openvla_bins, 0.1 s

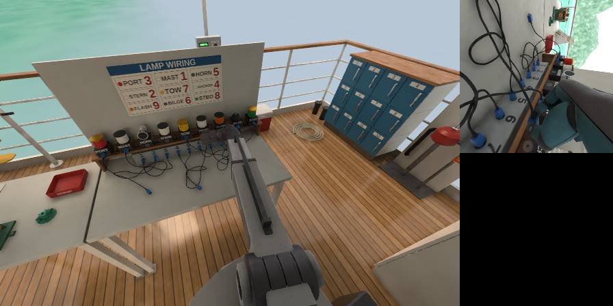R -144 -78 1035, -25 -9 96, -94 24 -22, 0, tips 15 40 121, 16 64 122, 7 32 70, -8 28 64, -17 31 57. Base. Camera 836, 0 -71 -71

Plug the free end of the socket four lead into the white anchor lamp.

128 128 128 128 128 128 0 128 128 128 128 128 128 128 128 128 128 128 128 128 128 128 128 128 128
